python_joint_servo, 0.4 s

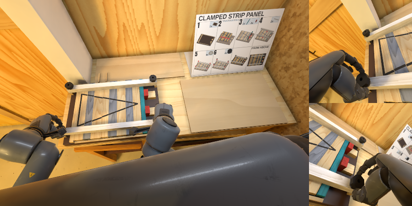R joints -22 20 -58 130 -43 -88 68, 316 -79 99, 1 0 -100, 94 -33 1, 20, tips 17 23 123, 26 74 125, 6 45 64, -13 42 56. L joints -38 41 -12 138 -3 -62 54, 358 326 100, 2 -1 -100, -94 -35 -1, 21, tips 16 -21 123, 26 -72 125, 6 -45 64, -13 -42 56. Torso joints 832. Base. Head -12 63. Camera 110 -15 677, 44 -9 -89, -21 -98 0
right.servo_j([-0.382, 0.346, -1.012, 2.262, -0.746, -1.530, 1.195])
right.gripper.move(0.020)
right.move_thumb(0.017, 0.023, 0.123)
right.move_index(0.026, 0.074, 0.125)
right.move_middle(0.006, 0.045, 0.064)
right.move_ring(-0.013, 0.042, 0.056)
left.servo_j([-0.660, 0.716, -0.207, 2.404, -0.047, -1.084, 0.950])
left.gripper.move(0.021)
left.move_thumb(0.016, -0.021, 0.123)
left.move_index(0.026, -0.072, 0.125)
left.move_middle(0.006, -0.045, 0.064)
left.move_ring(-0.013, -0.042, 0.056)
torso.move(0.832)
base.move(0.000, 0.000, 0.000)
head.move(-0.209, 1.102)

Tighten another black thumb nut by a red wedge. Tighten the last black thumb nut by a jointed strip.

right.servo_j([-0.282, 0.720, -0.943, 2.439, -0.268, -1.180, 0.770])
right.gripper.move(0.017)
right.move_thumb(0.017, 0.024, 0.124)
right.move_index(0.026, 0.070, 0.125)
right.move_middle(0.006, 0.044, 0.075)
right.move_ring(-0.013, 0.040, 0.067)
left.servo_j([-0.440, 0.338, -0.342, 2.272, -0.469, -1.649, 1.406])
left.gripper.move(0.017)
left.move_thumb(0.017, -0.024, 0.124)
left.move_index(0.025, -0.068, 0.125)
left.move_middle(0.006, -0.044, 0.075)
left.move_ring(-0.013, -0.041, 0.066)
head.move(-0.211, 1.099)
